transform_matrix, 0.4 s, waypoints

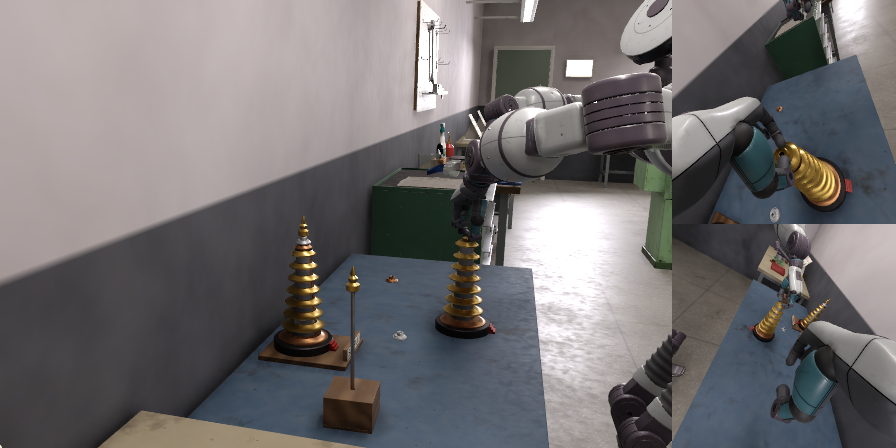R 505 -268 327, 1 3 -100, 29 96 4, 23, tips 24 28 133, 25 88 135, 9 54 93. L 546 142 237, 1 -2 -100, -49 87 -3, 7, tips 24 -37 134, 27 -74 136, 9 -55 80. Base. Camera 464 1707 603, 26 -94 -21, -96 -26 1
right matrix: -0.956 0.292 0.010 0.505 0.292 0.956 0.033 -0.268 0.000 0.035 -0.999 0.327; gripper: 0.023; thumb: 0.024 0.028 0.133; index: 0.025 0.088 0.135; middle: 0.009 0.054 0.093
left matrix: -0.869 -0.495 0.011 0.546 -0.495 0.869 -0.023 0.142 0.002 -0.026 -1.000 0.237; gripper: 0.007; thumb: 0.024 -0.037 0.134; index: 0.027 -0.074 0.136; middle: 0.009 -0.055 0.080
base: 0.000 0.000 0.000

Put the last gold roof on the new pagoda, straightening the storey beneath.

right matrix: -0.956 0.292 0.011 0.504 0.292 0.956 0.033 -0.268 0.000 0.035 -0.999 0.327; index: 0.024 0.089 0.135; middle: 0.009 0.054 0.092
left matrix: -0.869 -0.495 0.012 0.546 -0.495 0.869 -0.023 0.142 0.002 -0.026 -1.000 0.233; gripper: 0.000; thumb: 0.026 -0.053 0.126; index: 0.030 -0.058 0.127; middle: 0.009 -0.055 0.079
